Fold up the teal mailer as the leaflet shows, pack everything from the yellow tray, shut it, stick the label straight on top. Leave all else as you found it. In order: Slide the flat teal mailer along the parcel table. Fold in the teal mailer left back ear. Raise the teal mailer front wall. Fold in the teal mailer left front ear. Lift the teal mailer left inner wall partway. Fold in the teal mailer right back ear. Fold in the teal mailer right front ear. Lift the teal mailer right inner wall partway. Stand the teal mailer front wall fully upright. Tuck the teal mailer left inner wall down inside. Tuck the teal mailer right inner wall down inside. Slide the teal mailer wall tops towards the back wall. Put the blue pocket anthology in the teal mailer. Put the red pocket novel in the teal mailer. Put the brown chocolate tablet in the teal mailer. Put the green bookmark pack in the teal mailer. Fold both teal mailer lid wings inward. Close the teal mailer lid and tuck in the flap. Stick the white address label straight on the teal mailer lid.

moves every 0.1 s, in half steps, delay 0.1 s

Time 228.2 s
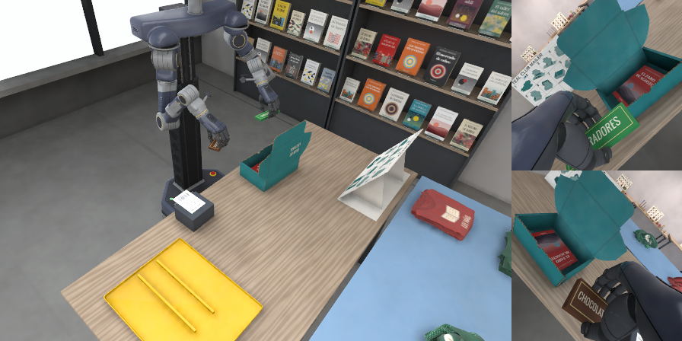C542 R475724548507600497592492460046t514513625i521574626m504575625r488570622l472569609e410731594 L530724611505600494438508578039t515481624i521427625m504428625r488429621l473431609e529714701

B496510499
hold
hold
L495500491
L494508462501498502500
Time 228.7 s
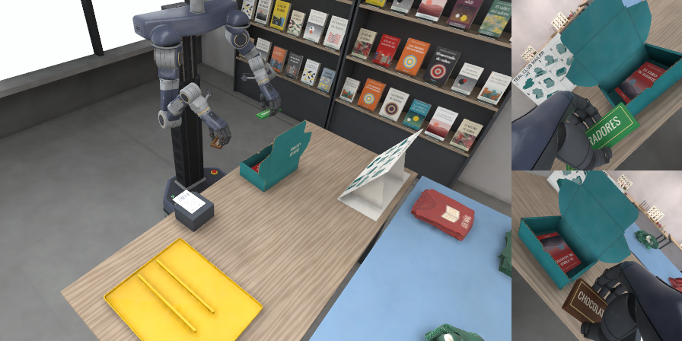C542 R475724550507600497591492460046t514513625i521574626m504575625r488570622l472569609e411731597 L530724613505600494438508578039t515481624i521427625m504428625r488429621l473431609e530714702

L492518431502498503500
L489522414504498502500
L488522412504498502500e526490410
L487522410502498503500e522484415
L490520411500498504500e516484416
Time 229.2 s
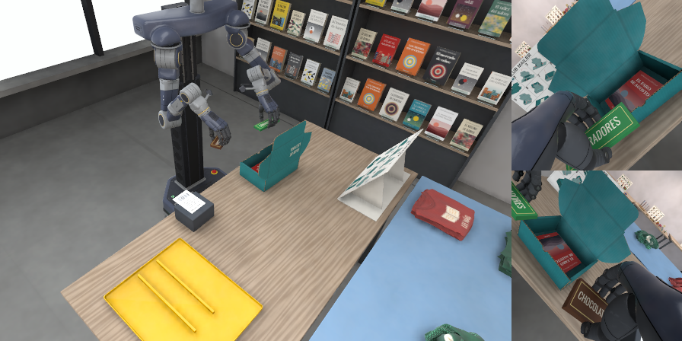C542 R476724550507600497591492460046t514513625i521574626m504575625r488570622l472569609e411731597 L528730591501600498436503577039t515481624i521427625m504428625r488429621l473431609e536713679

L491522413502498503500e511482420
L495524412501498502500e505480425
L505528414499498503500e501480434
L514534417e499480443
L524538421
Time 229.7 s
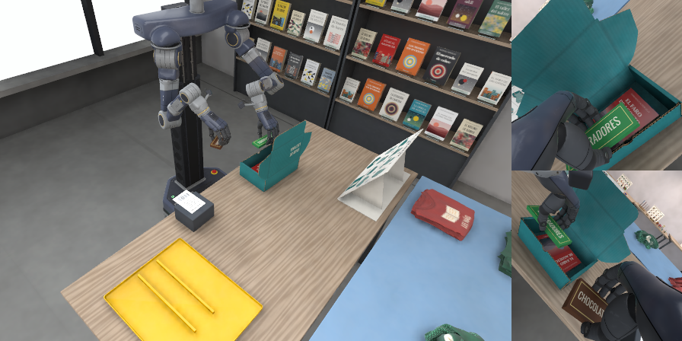C542 R475724550507600497591492460046t514513625i521574626m504575625r488570622l472569609e411731597 L527738567498600500435499576039t515481624i521427625m504428625r488429621l473431609e537708659

L529544430
L523556452
L514568476
L509574492e487514501
L506572499e489514504
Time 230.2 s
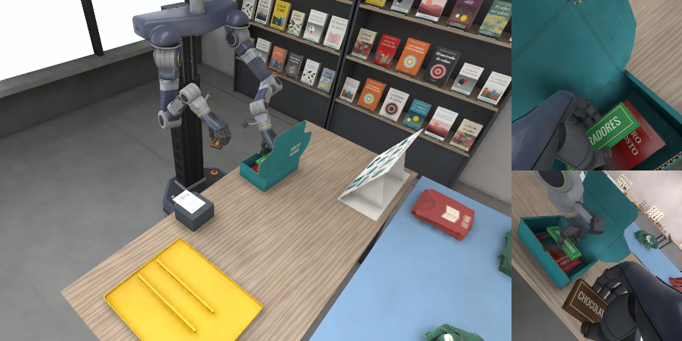C542 R475724550507600497591492460046t514513625i521574626m504575625r488570622l472569609e411731597 L532755555498600500435499576039t515481624i521427625m504428625r488429621l473431609e533708653

L503554501
L499536503
L499516503
hold
hold
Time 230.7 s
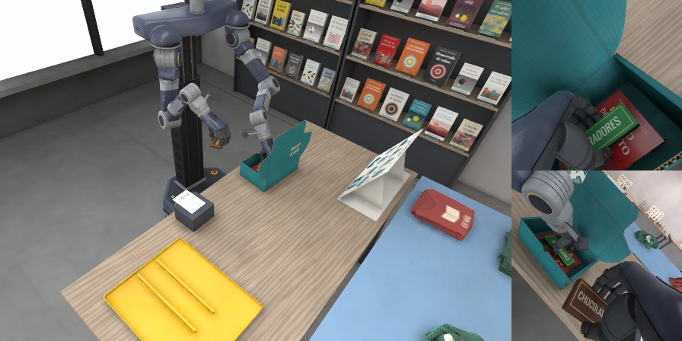C542 R475724550507600497591492460046t514513625i521574626m504575625r488570622l472569609e411731597 L533763555498600499435500576039t515482624i521427625m504428625r488429621l473431609e531710654

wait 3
L502498503
hold
hold
Lt500471492r500503500
hold
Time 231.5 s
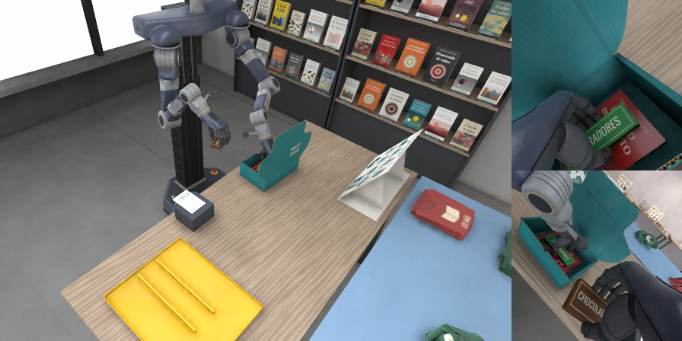C542 R475724550507600497591492460046t514513625i521574626m504575625r488570622l472569609e411731597 L533763555498600499435500576039t515482624i521427625m504428625r488429621l473431609e532710654

Rt503531493m500490497r499496499 Lt500473493i499516497m501506499
Lt500486498i500504501m501500500r500501500
Lt500502502i500490502m500488501r500494501l499493501
Lt501519501i500475500m500481501r500484503l499483500
Lt500527500i500475499m500477501r500478501l498472496
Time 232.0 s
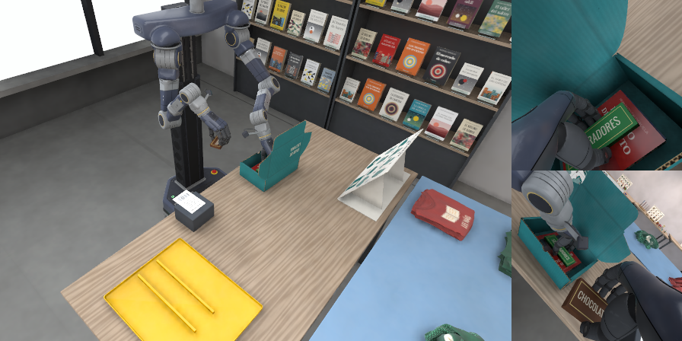C542 R475724550507600497591492460046t515513625i521574626m504574625r487570622l472569609e411731597 L533763555499600499435500576054t515486626i521416628m504417626r487421624l472423610e532710654

Lt501523498i500481497m500483500r500473498l500477495
Lt500514497i500490497l502485495
Lt500508498m500487498r500489498l501491495
Rt500531493i499483496m501490497r501496499 Lm500487498
Lm500494499
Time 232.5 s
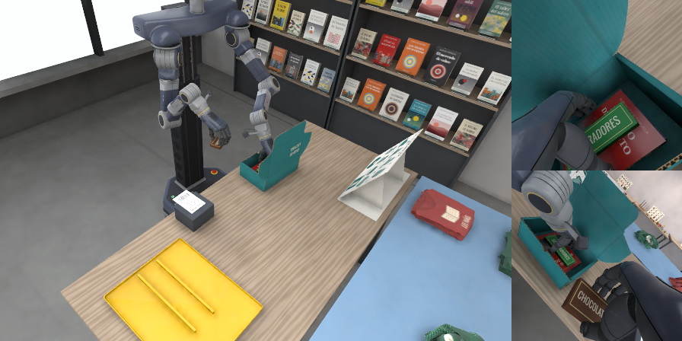C542 R475724550507600497591492460046t515513625i521574626m504574625r487570622l472569609e411731597 L533763555498600499435500576096t515512623i521394624m504392625r487394622l472396602e532710654

Lm500501500l500499500
Lt500493501i500504501m500506500r500502500l500502501
L498484501t500488501i500516501m500513500r500511500l501509505
L498468501t500486501i500516501m500513500r500512500l501510505
L499452503t500487500i500513500m500513500r500511500l500511504
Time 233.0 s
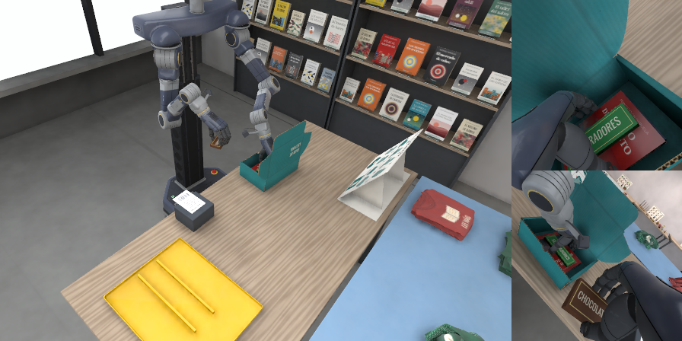C542 R475724550507600497591492460046t515513625i521574626m505574625r487570622l472569609e411731597 L533759555498600499435500576077t515500624i521410625m504405625r487405622l473405607e532710654

L498440504t500487500i500513500m500513500r500511500l500511503
L498434504t500487500i500513500m500512500r500512500l500510502e517478490
L499434505t500487500i500512500m500512500r500511500l500513500e520476491
R518504508498504501500 L509446532498500501500t500489500i500505500m500512500r500512500l500512500
R542508517495510503500 L523462563495500503500t500492500i500505500m500511500r500511500l500504500
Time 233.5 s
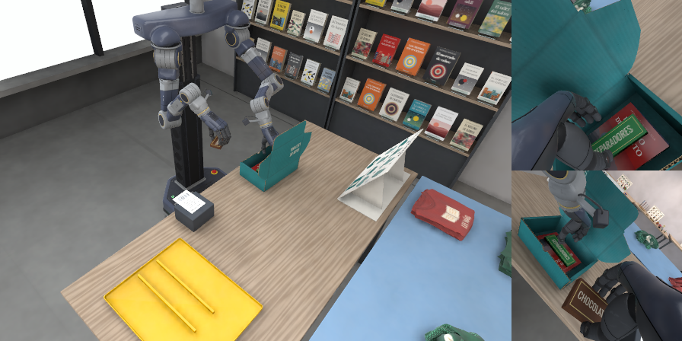C542 R477724550507600496591492459046t515513625i521574626m505574625r487570622l472569609e411731597 L533744558498600498435500576043t515482624i521425625m504422625r487420622l473423609e536706655

R555510523493512504500 L531474584491498505500t500498500i500504500m500505500r500505500l500503500
R556510525493512504500 L533474587491498505500t500498500m500503500r500504500e500526591
R555512523493512504500 L532474586491500505500t500497500e496520588
R555512519495512503500 L530476582493500504500t500500501l500501500e488520586
R555512519495512503500 L528476583494500506500t500496499i500503500m500501500e478520582
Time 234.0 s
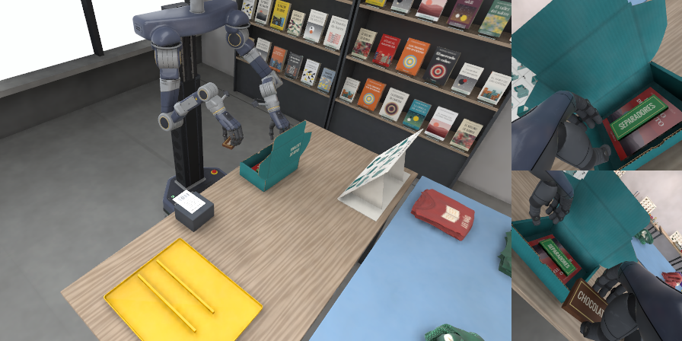C542 R492728556502600490586493449046t515513625i521574626m505574625r487570622l472569609e414730590 L542737580494599490434504575033t515477624i521429625m504429625r487428622l473426609e535713679

R555512519495512503500 L530476582494500506500t500500499i501500500e473518581
R554512522495512503500t499531493 L531476584491500505500t500500499i500499500e468514576
R554512522493510504500 L529474585491500505500t500502500
R553512520494512506500 L529474585493500504500t500501501
R553512520496512505500 L530476582493500504500
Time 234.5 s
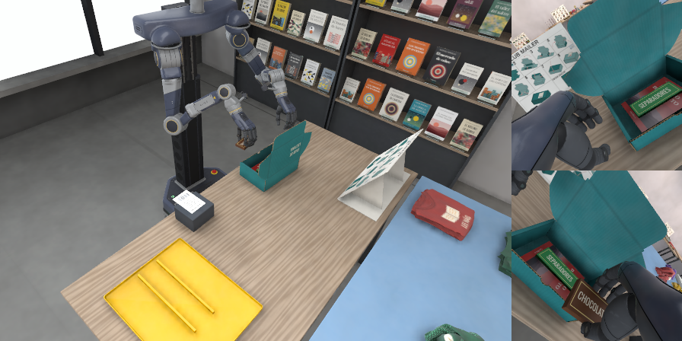C542 R507732561496599485580494440046t514513625i521574626m505575625r487571622l472569609e424726579 L550730602490598482433507574033t515478624i521429625m504429625r487428622l473426609e525718700

R553512520495512503500 L530476582492500507500
R554514517495512503500 L529474581494500506500e468496551
R557522502 L519482556495500503500e482494536
R559530482
R561538469
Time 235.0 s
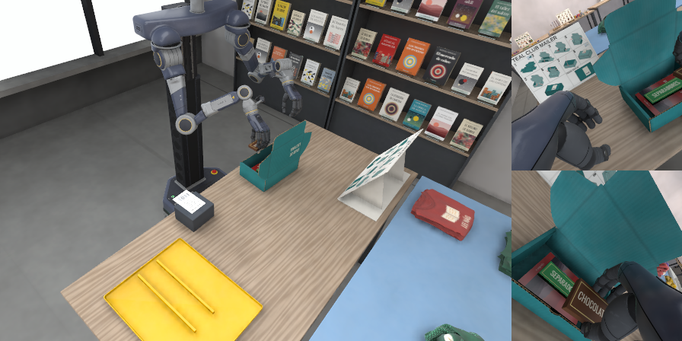C542 R523737562492598483575495434046t514513625i521574626m505575625r487571622l472569609e437721573 L557725618486596476433509574034t515478625i521429625m504429625r487428622l473426609e517718711

R560540467499500498500
R544550476
R525560488e502498499
R508562493
R501560495 L497498502
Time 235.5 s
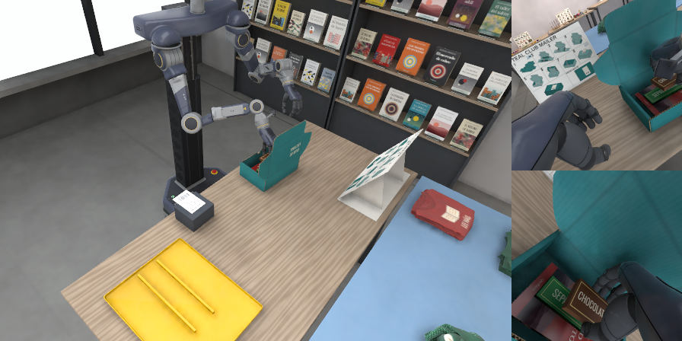C542 R534752556492598482575494434046t514513625i521574626m505575625r487571622l472569609e441719572 L557725618486596476433509574034t515478625i521429625m504429625r487428622l473426609e518718711

R498548497
R497534499
R497516499
R497504502
hold
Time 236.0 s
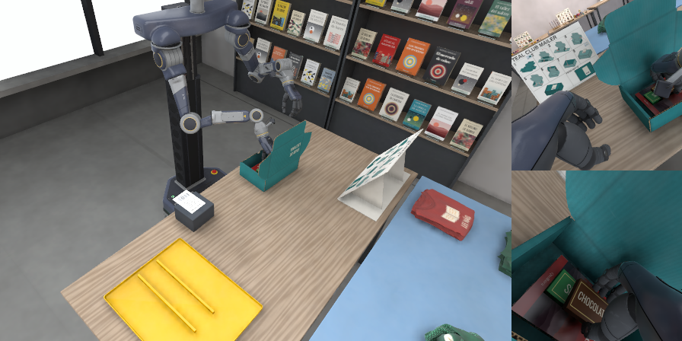C542 R534760556492598482575494434046t513513625i521574626m505575625r487571622l472569609e440720574 L557725618486596476433509574034t515478625i521429625m504429625r487428622l473426609e518718711

Rt502531493m500490497
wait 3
L496498498
hold
hold
Rt501526495i500488498m500492498
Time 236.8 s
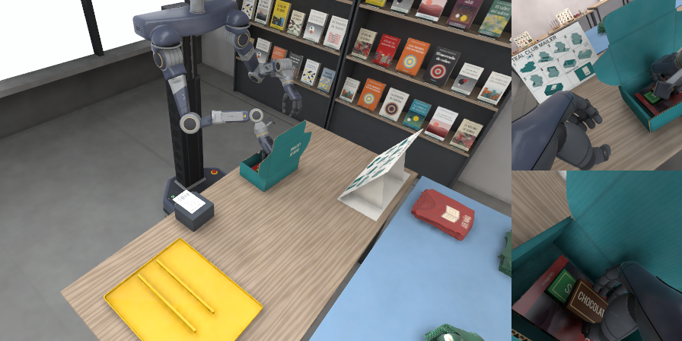C542 R534760556492598482575494434046t513513624i521574626m504575625r487571622l472569609e440720574 L557725618486596476433509574034t515478625i521429625m504429625r487428622l473426609e518718711

Rt502524496i500489499r501496499
Rt501512500i500499501m500499500r501500500l500502500
Rt501492502i499515502m500512501r500511502l500508500
Rt501483501i500528499m500519501r500518502l499520499
Rt501477499m500526500r500525501l498526496
Rt501481497i500515497m500520499l500521495
Ri500506498r500515498l501513495
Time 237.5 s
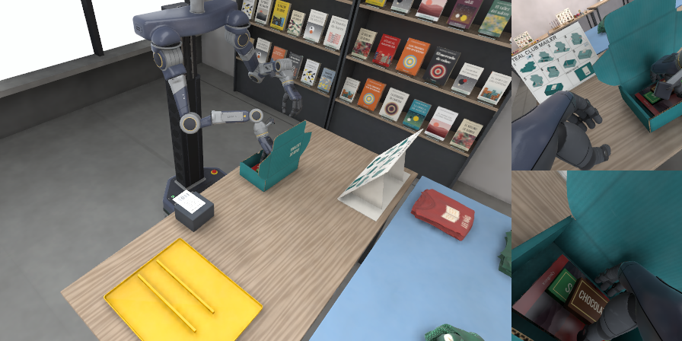C542 R534760556492598482575494434090t514495625i521601626m504599627r488593624l471593607e440720574 L557725618486596476433509574034t515478625i521429625m504429625r487428622l473426609e518718711

R497498499m500504499r500511498
Rt500504501i500497501m500499500r500502498
R497478499t500511501i500486501m500490500r500490499l500494503 L507496496496498505500
R497452499t500515501i500485501m500489500l500494503 L521494488490496511500
R489428497503500498500t500512500i500490499m500489499r500488500l500495503 L528492484486494515500
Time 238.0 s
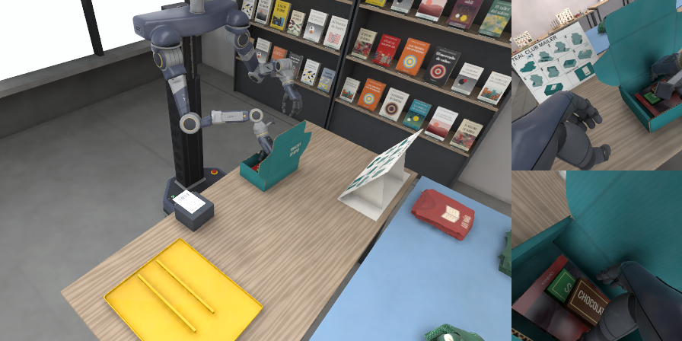C542 R534757556492598482575494434086t515496625i521595626m504599626r488597621l472599605e440720573 L558725617484595474432508573034t515478625i521429625m504429625r487428622l473426609e519718710

R478418494507500496500t500511500i500490500m500489500r500488500l500494503 L529490483484494516500
R453428483512502493500t500513500i500488500m500488500r500488500l500492503 L528490484484496516500
R426450472518502487500t500513500i500488500m500488500r500488500l500489502e440520500 L528490484486496515500
R413462465523502484500t500511500i500488500m500488500r500488500l500488501 L527490482486496515500
R411464462525502483500t500509500i500495500m500488500r500495500l500489500 L527490482486494515500
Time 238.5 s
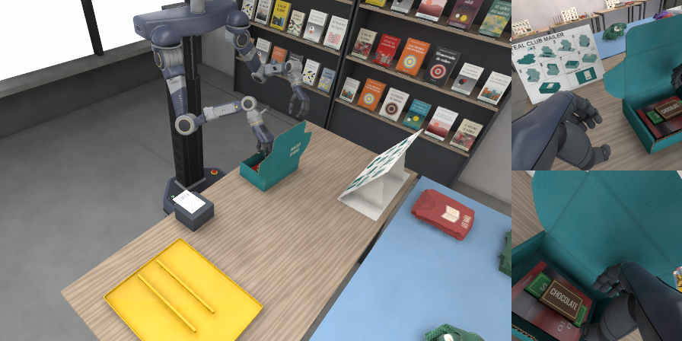C542 R523740552500600493574495433049t515516625i521577625m504581625r488579622l473585610e429723574 L566722612471587461428507569034t515478625i521429625m504429625r487428622l473426609e524716707

R411466462525502483500t500502500i500495500m500495500r500495500l500490500 L529492486486494515500
R413466463525502483500t500502500m500495500l500496500 L530492485484494516500
R425468456527504482500t500503499i500496499m500499499l500497500 L529492483484494516500
R437468449527504479500t500501500i500499500m500498500 L528492484485496514500
R455472443528504477500t500504500i500498500m500499500 L528494484485496514500e516492491
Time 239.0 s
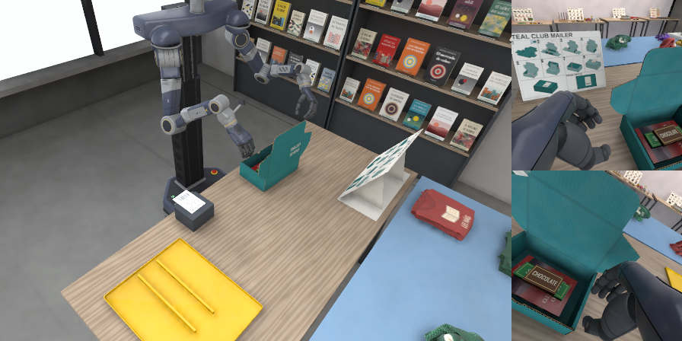C542 R502730542518597517572499430033t515522624i521570625m504572625r488572622l473575609e417728580 L574720606461575447424505564034t515478625i521429625m504429625r487428622l473426609e527715704

R470476441527506475500t500500501i500501500 L528492484486494515500
R480478438524506474500i500501500 L528492484486494515500
R487480438524506474500t500499500 L528494481484494516500
R491480438523508472500 L527498475486496515500
R493482437523508472500 L526500466487496514500
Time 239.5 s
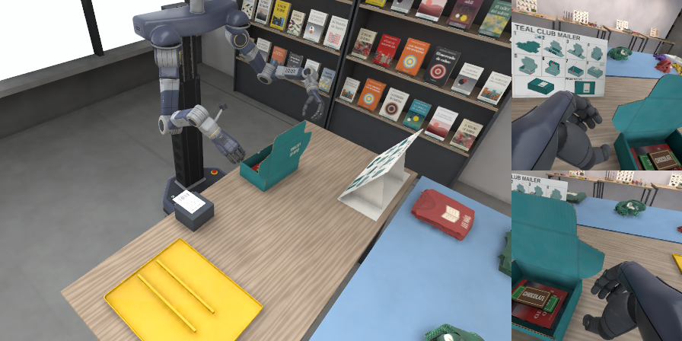C542 R496724526541583537568499427033t515523625i521571625m504571625r488572622l473574609e416725575 L582718601453561436420502560034t515478625i521429625m504429625r487428622l473426609e532713700

R494482439524506474500 L519506457490496511500
R494482439524506474500 L507514449494496506500
R502486441524508474500 L501516446
R515492443523508475500 L499518447
R545506462515504482500 L495520452
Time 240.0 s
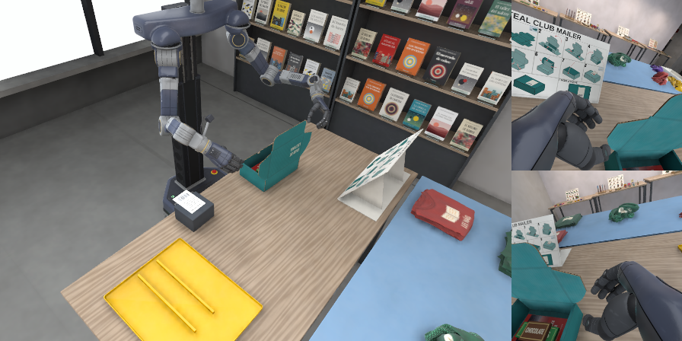C542 R497719509562560551563500422033t515523625i521571625m504571625r488572622l473574609e418721566 L585721587450553432419500559034t515478625i521429625m504429625r487428622l473426609e536712691

R573522485508502490500e524486481 L491520457e507496477
R578532507502502496500 L486520464e504498484
R572532520 L481520472
R559534530 L479520475
R546534536 L477518476
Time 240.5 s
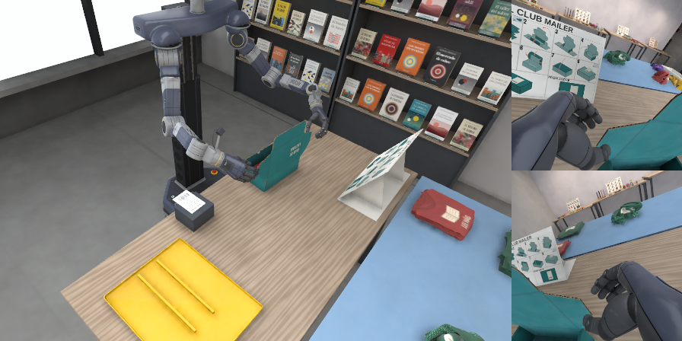C542 R515725508567552553562500422033t515523625i521571625m504571625r488572622l473574609e424719565 L582727577451553432419500558034t515478625i521429625m504429625r487428622l473426609e536713686

R527522526 L485512486
R509508511 L493506495
hold
L498498501
hold
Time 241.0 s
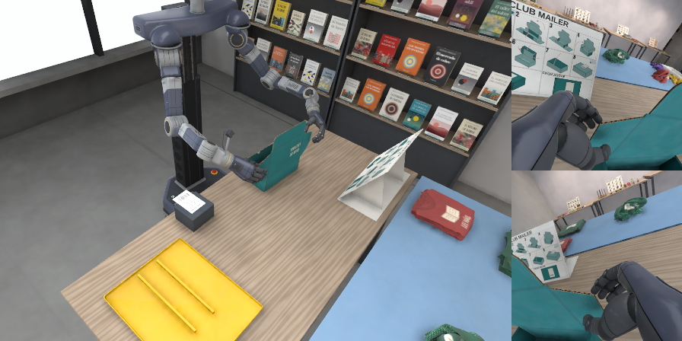C542 R521729512567553553562500421033t515523625i521571625m504571625r488572622l473574609e425720567 L580729574451554431419500558034t515478625i521429625m504429625r487428622l473426609e535713685

hold
hold
L499496503
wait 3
Rt500506500i500495500m500495500r499495500l500495500 Lt500494500i500504500m500504500r500506500l500505500
hold
Ri500495500m500495500r500495500l500495500 Lt500494500i500505500m500504500r500506500l500505500
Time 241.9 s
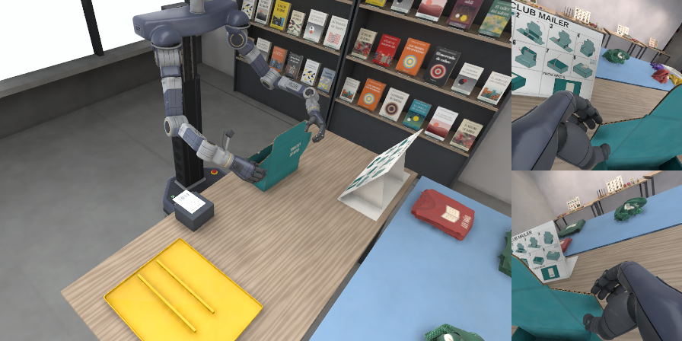C542 R521729512567553553562500421025t515527625i521567625m504567625r487568622l473570609e425720567 L580729574451554431419500558027t515474625i521432625m504432625r487433622l472430609e535713685

Rt500505500i500495500m500495500r500495500l500495500 Lt500495500i500505500m500504500r500506500l500505500
Rt500504500i500495500m500495500r500495500l500495500 Lt500495500i500505500m500504500r500506500l500505500
Rt500504500i500495500m500495500r500495500l500495500 Lt500496500i500505500m500504500r500506500l500505500
Rt500505500i500495500m500495500r500495500l500494500 Lt500495500i500505500m500504500r500506500l500505500
Rt500505500i500495500m500495500r500495500l500494500 Lt500495500i500505500m500504500r500506500l500505500
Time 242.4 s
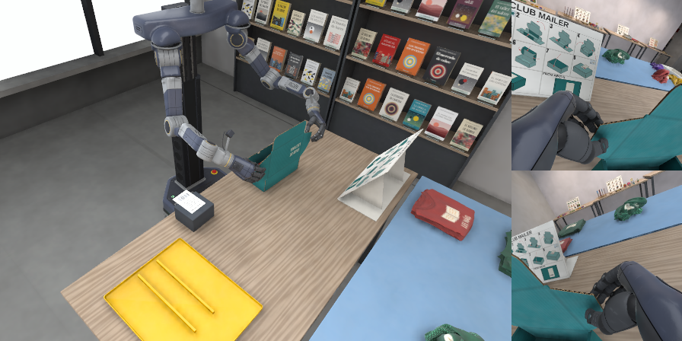C542 R521729512567553553562500421012t515533625i521560625m504560625r487561622l473563609e425720567 L580729574451554431419500558013t515467625i521439625m504438625r487442622l472437609e535713685

Rt500505500i500495500m500495500r500495500l500494500 Lt500495500i500505500m500504500r500506500l500505500
Rt500505500i500495500m500495500r500495500l500494500 Lt500495500i500505500m500504500r500506499l500505500
Rt500505500i500494500m500495500r500495500l500494500 Lt500495500i500505500m500504500l500505500
Rt500503500i500496500m500497500r500494500l500495500 Lt500495500i500505500m500505500l500505500
Rt500508497i500497498m500498498r500495500 Lt500499499i500505499m500505500
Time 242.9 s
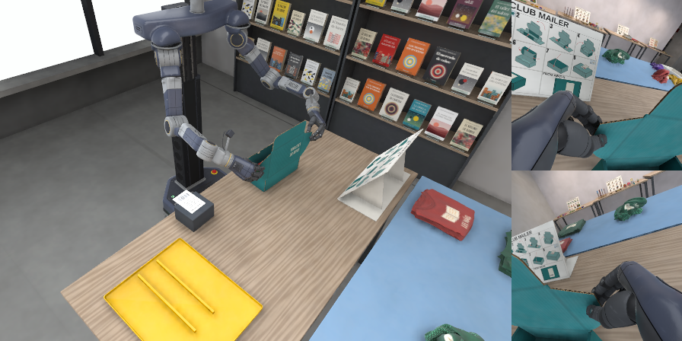C542 R520729511567553552562500421001t515538625i521553626m504554626r487553622l472553610e425720567 L580729574451554431419500558001t515461625i521446626m504444625r487449621l472445609e535713685

Rt501516493i499494496m500497497 Lt500496499i500503499m499500500r500502500l500503500
Rt502523490i499491495m500495497r501496498 Lt501487496i500506498m500501499l500502500
Rt502521491 Lt502479492i499509496m500502498
Ri499490496l500499500 Lt502476490i499512495m501505497r501503499
Lt502478490r501504498
